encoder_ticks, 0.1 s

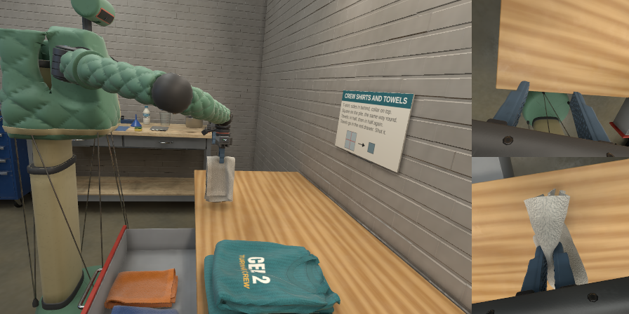R joints 81 45 -99 114 77 -81 65, 684 -163 1036, 0 -5 -100, -10 99 -5, 10. L joints 75 67 -93 110 89 -66 41, 686 358 1020, 0 -26 -97, 0 -97 26, 55. Torso joints 872. Base. Camera 542 -1461 1387, 16 96 -24, 99 -14 7
2974,2563,922,3340,2922,1124,2783,10,2899,2808,989,3302,3066,1302,2515,55,872,0,0,2048

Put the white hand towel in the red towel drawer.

2978,2598,926,3361,2929,1131,2710,6,2898,2808,989,3301,3066,1302,2515,55,872,0,0,2048
